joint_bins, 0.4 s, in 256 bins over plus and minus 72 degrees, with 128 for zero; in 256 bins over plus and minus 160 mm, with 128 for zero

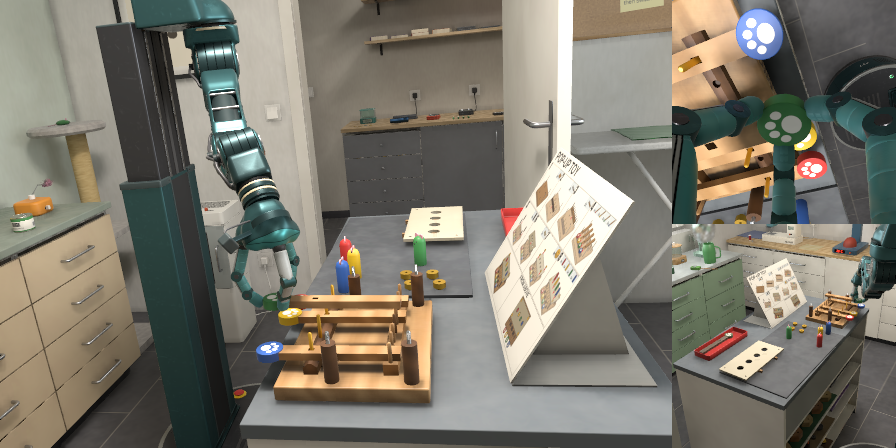R joints 70 52 54 11 -67 163, 312 -577 116, -1 -1 -100, -60 80 -1, 35, tips 0 -26 151, 23 13 151, -22 13 151. Torso joints 679. Base. Camera 540 -1375 466, -14 95 -28, 99 12 -10

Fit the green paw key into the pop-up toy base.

128 128 127 128 129 128 35 128 128 128 128 128 128 128 128 128 128 128 128 128
